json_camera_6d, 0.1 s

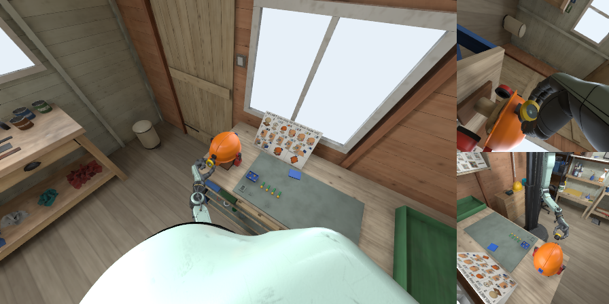R -117 76 935, 59 -51 63, -80 -47 37, 47, tips 21 23 149, 31 89 150, 8 89 150, -13 51 68. Base. Head -36 52. Camera 980, 0 -62 -78
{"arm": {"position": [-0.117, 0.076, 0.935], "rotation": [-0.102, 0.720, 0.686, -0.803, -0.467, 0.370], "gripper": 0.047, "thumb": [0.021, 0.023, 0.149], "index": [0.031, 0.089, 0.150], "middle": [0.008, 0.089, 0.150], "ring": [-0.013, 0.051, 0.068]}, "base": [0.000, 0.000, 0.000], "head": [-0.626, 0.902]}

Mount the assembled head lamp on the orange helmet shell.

{"arm": {"position": [-0.126, 0.066, 0.937], "rotation": [-0.059, 0.679, 0.732, -0.803, -0.468, 0.369], "gripper": 0.032, "thumb": [0.022, 0.046, 0.144], "index": [0.030, 0.077, 0.148], "middle": [0.008, 0.077, 0.147], "ring": [-0.013, 0.051, 0.068]}, "base": [0.000, 0.000, 0.000], "head": [-0.623, 0.902]}
